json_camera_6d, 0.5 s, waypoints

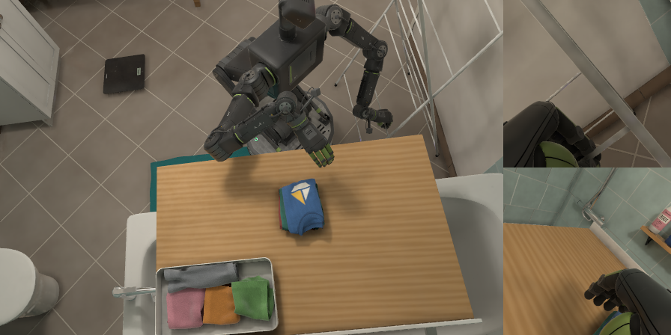R 239 -58 1347, 31 45 84, 55 63 -54, 80, tips 15 -1 124, 21 94 126, 4 94 125, -12 95 122, -27 95 107. L 702 -215 2052, 34 34 87, -94 20 29, 0, tips 16 -42 123, 21 -50 125, 5 -46 124, -13 -48 121, -28 -53 109. Base. Camera 2248, -11 -37 -92
{"right": {"position": [0.239, -0.058, 1.347], "rotation": [0.777, -0.628, 0.053, 0.549, 0.634, -0.545], "gripper": 0.080, "thumb": [0.015, -0.001, 0.124], "index": [0.021, 0.094, 0.126], "middle": [0.004, 0.094, 0.125], "ring": [-0.012, 0.095, 0.122], "little": [-0.027, 0.095, 0.107]}, "left": {"position": [0.702, -0.215, 2.052], "rotation": [0.077, 0.917, -0.392, -0.936, 0.202, 0.289], "gripper": 0.000, "thumb": [0.016, -0.042, 0.123], "index": [0.021, -0.050, 0.125], "middle": [0.005, -0.046, 0.124], "ring": [-0.013, -0.048, 0.121], "little": [-0.028, -0.053, 0.109]}, "base": [0.000, 0.000, 0.000]}

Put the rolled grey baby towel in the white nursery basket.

{"right": {"position": [0.239, -0.058, 1.347], "rotation": [0.776, -0.629, 0.052, 0.553, 0.637, -0.537], "gripper": 0.080, "thumb": [0.015, -0.001, 0.124], "index": [0.021, 0.094, 0.126], "middle": [0.004, 0.095, 0.125], "ring": [-0.012, 0.095, 0.122], "little": [-0.028, 0.096, 0.107]}, "left": {"position": [0.695, -0.224, 2.055], "rotation": [0.061, 0.921, -0.384, -0.938, 0.184, 0.292], "gripper": 0.000, "thumb": [0.018, -0.067, 0.111], "index": [0.019, -0.034, 0.118], "middle": [0.005, -0.042, 0.122], "ring": [-0.012, -0.044, 0.119], "little": [-0.028, -0.052, 0.109]}, "base": [0.000, 0.000, 0.000]}
